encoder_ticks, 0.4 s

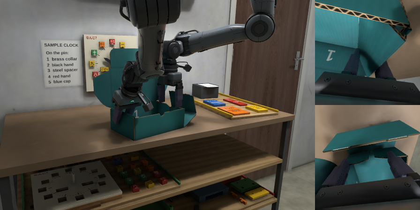R joints 0 15 -33 91 -57 -78 -4, 311 -114 89, 1 -5 -100, -100 -7 -1, 92. L joints -26 2 -29 91 29 -34 5, 308 110 53, 52 2 -86, -8 100 -3, 37. Torso joints 672. Base. Camera -490 515 314, 79 -56 -23, -58 -82 1
2052,2222,1675,3078,1396,1161,2005,92,1754,2067,1721,3088,2380,1658,2108,37,672,0,0,2048

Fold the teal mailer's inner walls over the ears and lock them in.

2054,2217,1678,3061,1393,1162,2000,92,1769,2068,1730,3041,2372,1681,2119,8,671,0,0,2048
